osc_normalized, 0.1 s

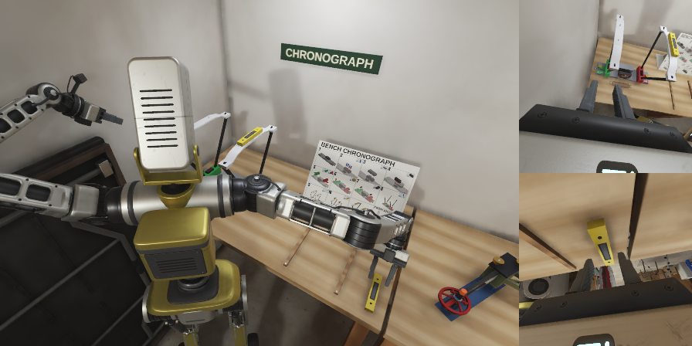R -89 -620 53, -45 36 -82, -62 -79 0, 44. L 343 231 492, 59 -49 -64, -65 -76 -2, 28. Base. Camera -526 -168 886, 79 -8 -61, -11 -99 -1

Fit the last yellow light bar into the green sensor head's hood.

[-0.032, 0.023, -0.057, 0.000, 0.000, 0.000, 0.20, 0.000, 0.000, 0.000, 0.000, 0.000, 0.000, 0.48, 0.000, 0.000, 0.000]
